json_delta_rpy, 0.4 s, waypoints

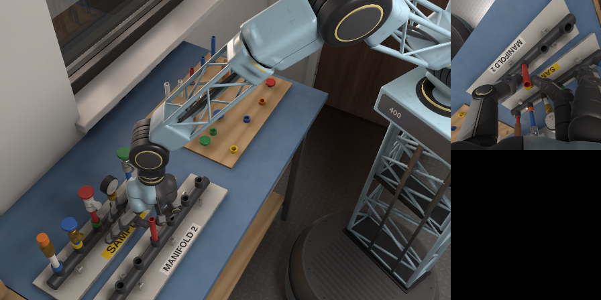R 782 -239 161, 7 -3 -100, 94 -34 8, 13, tips 0 -18 175, 30 108 170, 0 18 177, -30 95 177. Base. Camera 1024 362 1154, -40 -52 -75, -81 59 2

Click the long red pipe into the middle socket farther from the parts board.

{"arm": {"position": {"x": -1.8, "y": -2.1, "z": 35.3}, "grip": 0.20, "thumb": {"thumb_x": 0.0, "thumb_y": -10.5, "thumb_z": -0.2}, "index": {"index_x": 0.0, "index_y": 11.3, "index_z": -8.9}, "middle": {"middle_x": 0.0, "middle_y": 8.2, "middle_z": -0.1}, "ring": {"ring_x": 0.0, "ring_y": 21.1, "ring_z": -12.1}}, "base": {"forward": 0.2, "left": 0.0, "turn_left": -0.1}}
